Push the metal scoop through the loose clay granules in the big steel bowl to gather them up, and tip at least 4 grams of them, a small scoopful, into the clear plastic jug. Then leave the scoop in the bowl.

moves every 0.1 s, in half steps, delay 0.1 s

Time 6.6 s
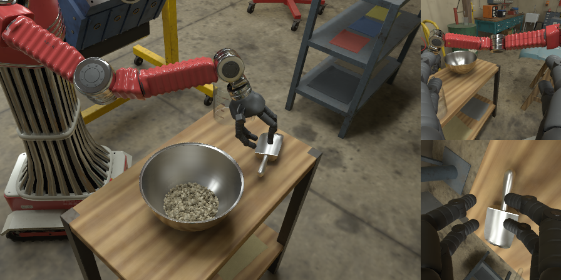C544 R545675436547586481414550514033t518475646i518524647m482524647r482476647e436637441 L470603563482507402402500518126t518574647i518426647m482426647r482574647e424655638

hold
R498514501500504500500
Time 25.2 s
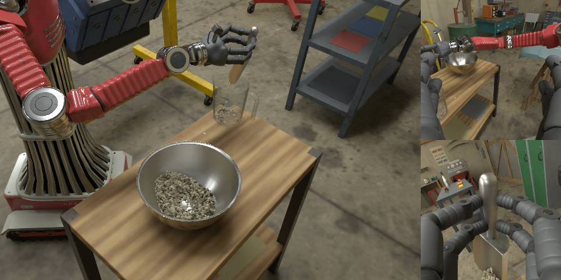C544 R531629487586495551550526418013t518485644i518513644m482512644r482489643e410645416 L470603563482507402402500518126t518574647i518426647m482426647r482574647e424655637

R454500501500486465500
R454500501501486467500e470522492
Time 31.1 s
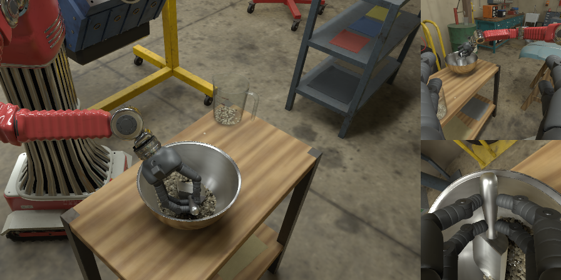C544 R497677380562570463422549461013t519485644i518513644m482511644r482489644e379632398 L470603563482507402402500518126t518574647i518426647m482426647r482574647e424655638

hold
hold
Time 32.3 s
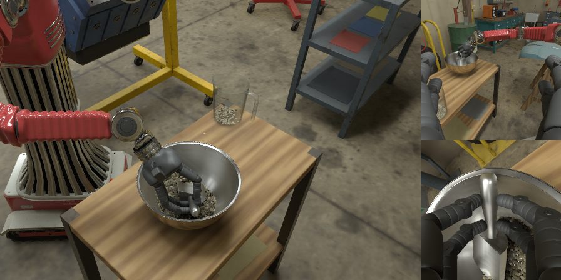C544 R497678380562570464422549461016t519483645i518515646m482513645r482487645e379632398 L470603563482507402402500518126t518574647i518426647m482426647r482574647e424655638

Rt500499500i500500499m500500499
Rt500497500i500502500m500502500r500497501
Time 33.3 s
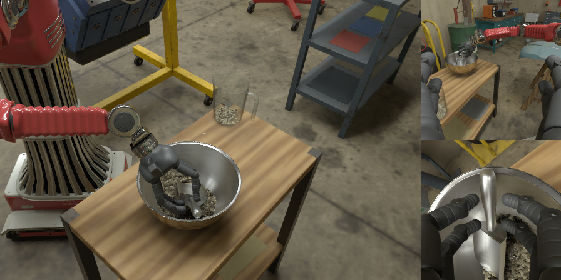C544 R494674382562569463422549461028t519478646i518522647m482522646r482478646e376617396 L470603563482507402402500518126t518574647i518426647m482426647r482574647e424655637

R470454520t499497500i500503500m500503500r500497500
R470432515t500494500i500506500m500507500r500494500
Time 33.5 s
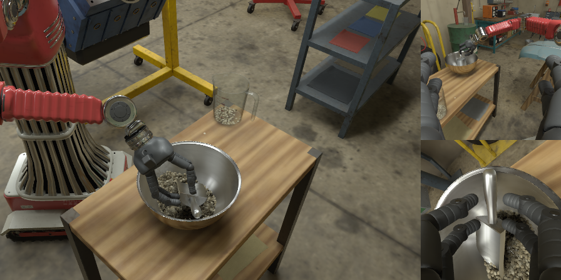C544 R491670384562569463422549461029t518477646i518523647m482522647r482477647e376601397 L470603563482507402402500518126t518574647i518426647m482426647r482574647e424655637

R471412514t500491500i500509500m500510500r500491500
R477404511t500489500i500511500m500511500r500489500e478408522
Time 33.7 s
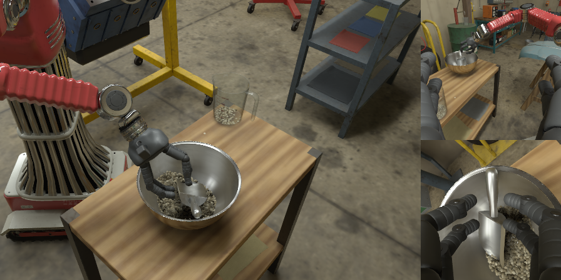C544 R488662386562569463422549461037t518474646i518526647m482526647r482474647e374590399 L471603563482507402402500518126t518574647i518426647m482426647r482574647e424655637

R483412510t500489500i500512500m500511500r500488500e480424521
R490432506t500489500i500512500m500512500r500488500e484446516
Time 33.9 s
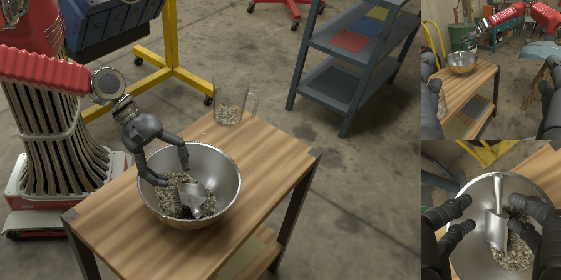C544 R486653387562569464422549461050t518467646i518532647m482533647r482468647e372582401 L470603563482507402402500518126t518574647i518426647m482426647r482574647e424655637

R490456503t500492500i500509500r500491500
R494478501
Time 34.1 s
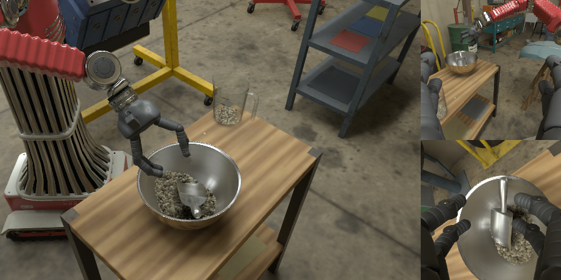C544 R485646388562570464422549461064t518460646i518539647m482539647r482461647e371578402 L470603563482507402402500518126t518574647i518426647m482426647r482574647e423655637

hold
hold
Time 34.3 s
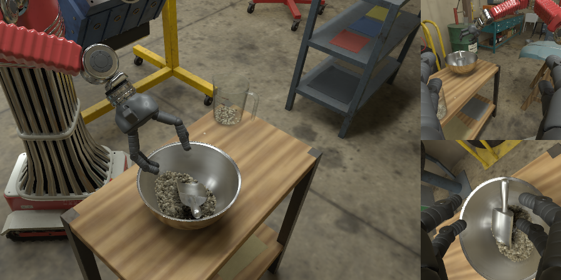C544 R485645388562570464422549461069t518457646i518542647m482542647r482458647e371577402 L470603563482507402402500518126t518574647i518426647m482426647r482574647e423655638

hold
hold
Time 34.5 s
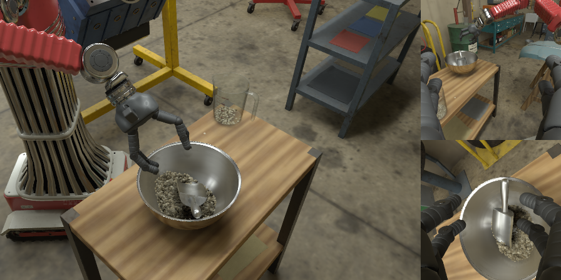C544 R485645388562570464422549461070t518457646i518543647m482543647r482457647e371577402 L470603563482507402402500518126t518574647i518426647m482426647r482574647e423655638

hold
hold
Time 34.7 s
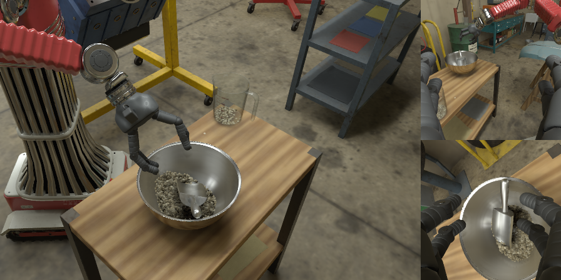C544 R485645388562570464422549461070t518457646i518543647m482543647r482457647e371577402 L470603563482507402402500518126t518574647i518426647m482426647r482574647e423655638

hold
hold
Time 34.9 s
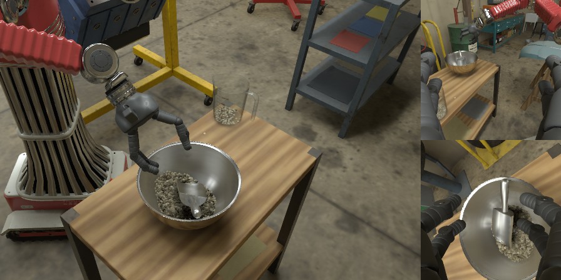C544 R485645388562570464422549461070t518457646i518543647m482543647r482457647e371577402 L470603563482507402402500518126t518574647i518426647m482426647r482574647e423655638

hold
hold
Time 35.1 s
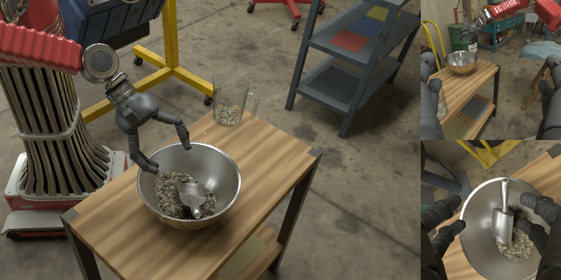C544 R485645388562570464422549461070t518457646i518543647m482543647r482457647e371577402 L470603563482507402402500518126t518574647i518426647m482426647r482574647e423655638

hold
hold
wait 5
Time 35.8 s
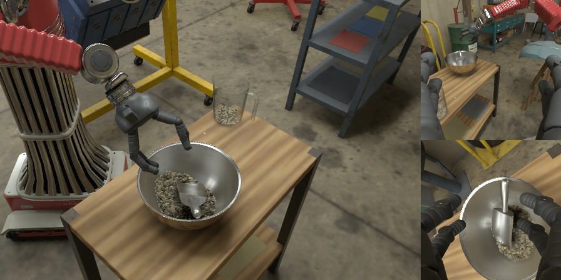C544 R485645388562570464422549461070t518457646i518543647m482543647r482457647e371577402 L470603563482507402402500518126t518574647i518426647m482426647r482574647e423655638

hold
hold
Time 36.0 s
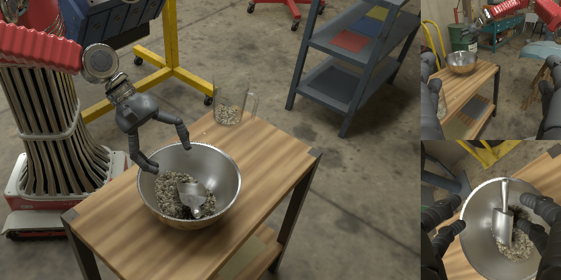C544 R485645388562570464422549461070t518457646i518543647m482543647r482457647e371577402 L470603563482507402402500518126t518574647i518426647m482426647r482574647e423655638

hold
hold
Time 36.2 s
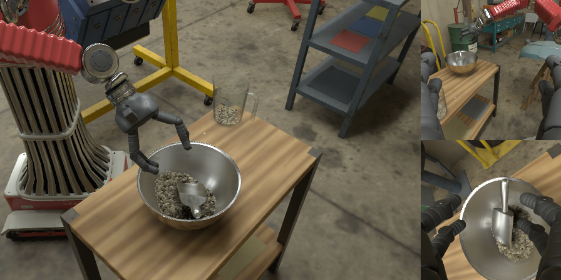C544 R485645388562570464422549461070t518457646i518543647m482543647r482457647e371577402 L470603563482507402402500518126t518574647i518426647m482426647r482574647e423655638

done
